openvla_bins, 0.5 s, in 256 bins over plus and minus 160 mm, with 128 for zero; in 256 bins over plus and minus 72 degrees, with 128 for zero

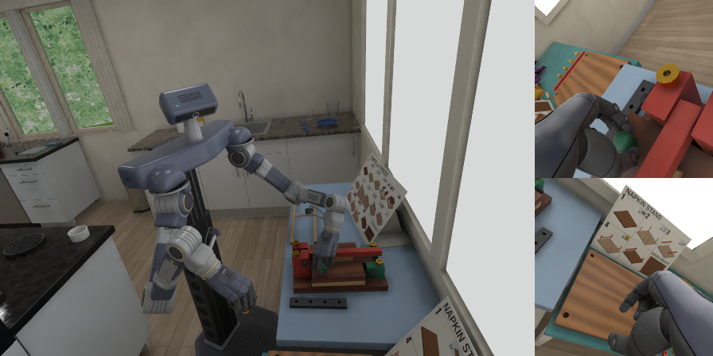R -67 343 802, 13 89 43, 94 3 -34, 18, tips 15 24 125, 16 69 125, 7 44 74, -10 40 66, -22 39 59. L 204 326 1101, 13 89 44, 55 -43 72, 22, tips 19 -31 123, 24 -66 125, 5 -71 125, -10 -41 59, -22 -40 53. Base. Camera 887, -13 -89 -43

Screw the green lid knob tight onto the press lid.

128 128 128 128 128 128 47 128 128 128 128 128 128 128 128 128 128 128 128 128 128 128 126 129 128 114 33 81 55 125 128 128 127 128 128 129 126 128 128 129 134 129 129 133 128 128 128
